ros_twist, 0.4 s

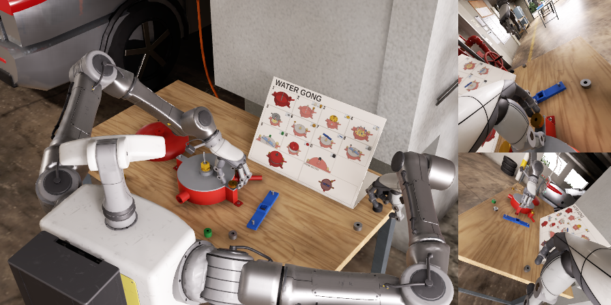R 613 -400 174, 0 1 -100, 39 92 1, 24, tips 15 23 122, 17 78 124, 7 47 80, -11 44 72. L 604 79 80, 0 1 -100, -24 97 1, 36, tips 14 -24 134, 25 -77 135, 7 -77 135, -11 -44 71. Base. Camera -535 -661 1273, 66 43 -62, 52 -85 -3

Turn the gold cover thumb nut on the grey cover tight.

right_twist: {linear: {x: -0.001, y: -0.001, z: 0.000}, angular: {x: 0.00, y: 0.00, z: 0.00}}
right_gripper: {position: 0.024}
right_thumb: {thumb_x: 0.000, thumb_y: 0.000, thumb_z: 0.000}
right_index: {index_x: 0.000, index_y: 0.000, index_z: 0.000}
right_middle: {middle_x: 0.000, middle_y: 0.000, middle_z: 0.000}
right_ring: {ring_x: 0.000, ring_y: 0.000, ring_z: 0.000}
left_twist: {linear: {x: -0.004, y: -0.009, z: 0.003}, angular: {x: -0.03, y: 0.00, z: 2.06}}
left_gripper: {position: 0.036}
left_thumb: {thumb_x: 0.000, thumb_y: 0.000, thumb_z: 0.000}
left_index: {index_x: 0.000, index_y: 0.000, index_z: 0.000}
left_middle: {middle_x: 0.000, middle_y: 0.000, middle_z: 0.000}
left_ring: {ring_x: 0.000, ring_y: 0.000, ring_z: 0.000}
cmd_vel: {linear: {x: 0.000, y: 0.000}, angular: {z: 0.000}}
